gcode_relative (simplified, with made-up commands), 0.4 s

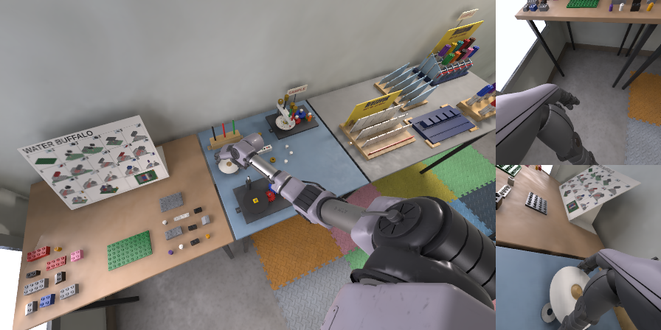R 564 -386 22, 4 -5 -100, 93 38 2, 96, tips 15 -12 123, 26 106 124, 5 107 125, -11 40 66, -27 38 59. L 76 288 52, -41 -34 -84, -86 -17 49, 96, tips 15 12 123, 26 -105 124, 5 -106 125, -16 -106 122, -40 -102 103. Base. Head -53 60. Camera 200 -53 856, 30 -40 -87, -80 -60 0

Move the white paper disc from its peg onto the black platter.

T1 G91 G1 X1.1 Y-0.4 Z-1.1
T1 M100 (thumb) -0.1 2.7 0.6
T1 M100 (index) -0.3 -1.6 0.7
T1 M100 (middle) 0.0 -2.1 -0.3
